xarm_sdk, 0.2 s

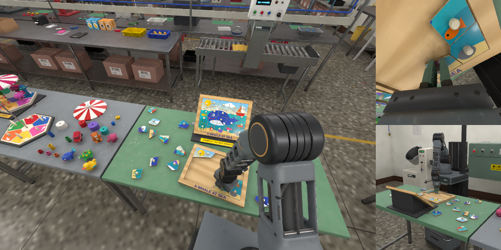R 344 152 33, 0 0 -100, -52 -85 0, 11. Base. Camera 13 197 776, 63 26 -74, 38 -92 0
arm.set_servo_cartesian([344.5, 152.1, 32.8, -179.8, -0.1, -31.2])
arm.set_gripper_position(97)
base.move(0.0, 0.0, 0.0)

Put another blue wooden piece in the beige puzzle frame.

arm.set_servo_cartesian([344.3, 152.3, 31.6, -179.8, -0.1, -31.3])
arm.set_gripper_position(196)
